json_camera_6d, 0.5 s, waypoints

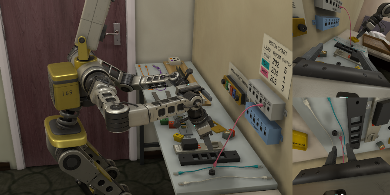R 242 184 1539, 36 82 45, -16 -42 89, 29. L 242 15 1814, 44 51 -74, -89 19 -40, 110. Base. Camera 939, 0 -91 -42
{"right": {"position": [0.242, 0.184, 1.539], "rotation": [-0.920, 0.390, 0.019, -0.159, -0.419, 0.894], "gripper": 0.029}, "left": {"position": [0.242, 0.015, 1.814], "rotation": [0.065, -0.837, -0.543, -0.894, 0.193, -0.405], "gripper": 0.110}, "base": [0.000, 0.000, 0.000]}

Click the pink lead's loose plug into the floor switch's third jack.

{"right": {"position": [0.270, 0.263, 1.577], "rotation": [-0.916, 0.399, -0.048, -0.233, -0.430, 0.872], "gripper": 0.029}, "left": {"position": [0.242, 0.015, 1.814], "rotation": [0.065, -0.837, -0.543, -0.894, 0.192, -0.405], "gripper": 0.110}, "base": [0.000, 0.000, 0.000]}
